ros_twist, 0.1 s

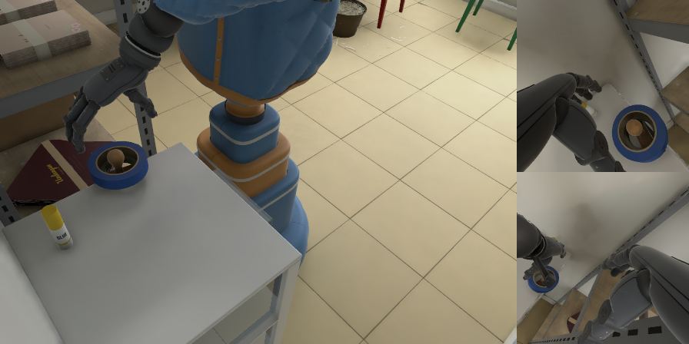R 359 68 389, 0 0 -100, 100 0 0, 96, tips 17 -13 122, 29 106 124, 6 107 125, -18 107 121. L 483 198 153, 0 0 -100, -99 16 0, 96, tips 17 23 117, 30 -116 118, 6 -116 119, -19 -116 115. Camera 686 777 633, -49 -50 -72, -75 66 5

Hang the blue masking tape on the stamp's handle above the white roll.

right_twist: {linear: {x: 0.000, y: 0.000, z: 0.000}, angular: {x: 0.00, y: 0.00, z: 0.00}}
right_gripper: {position: 0.096}
right_thumb: {thumb_x: 0.000, thumb_y: 0.000, thumb_z: 0.000}
right_index: {index_x: 0.000, index_y: 0.000, index_z: 0.000}
right_middle: {middle_x: 0.000, middle_y: 0.000, middle_z: 0.000}
right_ring: {ring_x: 0.000, ring_y: 0.000, ring_z: 0.000}
left_twist: {linear: {x: -0.022, y: 0.197, z: 0.020}, angular: {x: 0.00, y: 0.00, z: 0.00}}
left_gripper: {position: 0.096}
left_thumb: {thumb_x: 0.000, thumb_y: 0.000, thumb_z: 0.000}
left_index: {index_x: 0.000, index_y: 0.000, index_z: 0.000}
left_middle: {middle_x: 0.000, middle_y: 0.000, middle_z: 0.000}
left_ring: {ring_x: 0.000, ring_y: 0.000, ring_z: 0.000}
